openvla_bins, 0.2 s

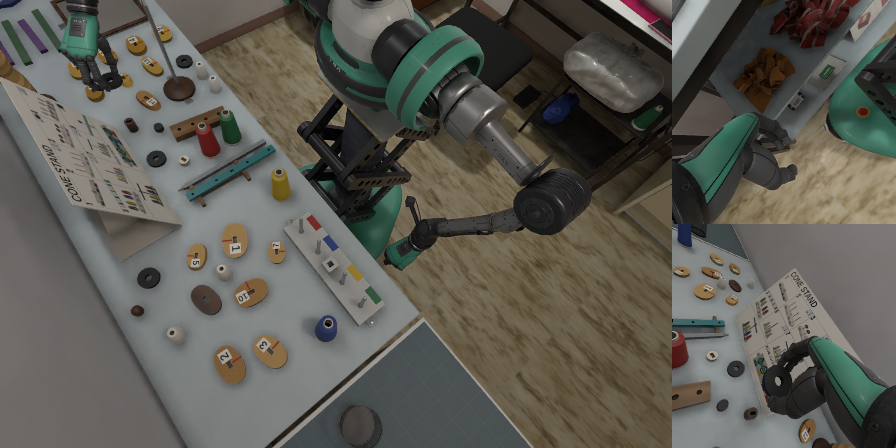R -549 -350 899, -4 49 87, -12 86 -49, 45, tips 15 13 125, 24 73 125, 6 73 125, -10 41 57, -22 42 52. L 198 95 1152, 23 26 94, 89 -45 -10, 30, tips 15 -24 124, 24 -69 125, 7 -69 126, -10 -40 66, -22 -39 59. Base. Camera 1698, 7 -41 -91

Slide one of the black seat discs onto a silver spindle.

161 147 122 125 122 117 80 128 128 128 128 128 128 128 128 128 128 128 128 128 128 128 128 128 128 128 128 128 82 128 128 128 128 128 128 128 128 128 128 128 128 128 128 128 128 128 128
